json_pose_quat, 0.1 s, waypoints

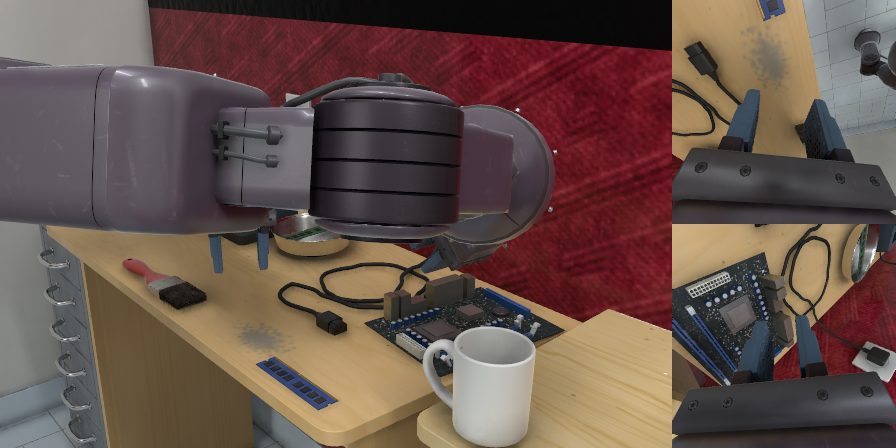R 737 -299 135, 9 69 -72, 8 71 70, 25. L 551 -136 126, 0 1 -100, -88 48 0, 46. Camera 104 -913 488, 58 74 -34, 78 -62 -2
{"right": {"position": [0.737, -0.299, 0.135], "rotation": [0.029, 0.054, 0.925, 0.375], "gripper": 0.025}, "left": {"position": [0.551, -0.136, 0.126], "rotation": [0.004, -0.510, 0.860, 0.003], "gripper": 0.046}}

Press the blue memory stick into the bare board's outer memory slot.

{"right": {"position": [0.737, -0.303, 0.134], "rotation": [0.027, 0.053, 0.925, 0.376]}, "left": {"position": [0.548, -0.196, 0.106], "rotation": [0.003, -0.607, 0.795, -0.001]}}
